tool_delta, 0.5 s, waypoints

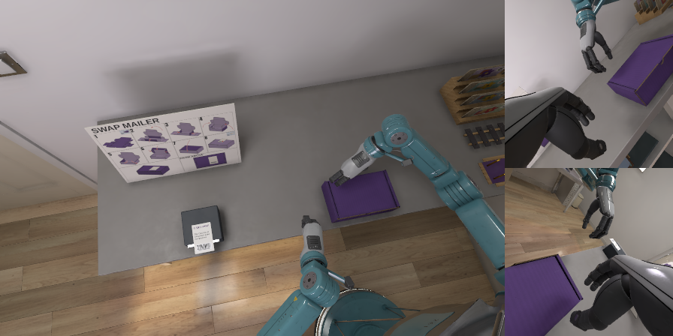R 299 882 313, -2 100 4, -85 0 -53, 50, tips 15 14 124, 21 79 125, 4 79 125. L 168 885 130, -1 98 21, -1 21 -98, 38, tips 15 -19 125, 21 -72 125, 5 -72 126. Base. Camera 1812, 0 93 36, 100 0 0

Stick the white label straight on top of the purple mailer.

R500500500500500500499t500501500i500500500m500500500 L351514493545495491488t500491499i499506499m500505499 B500500500
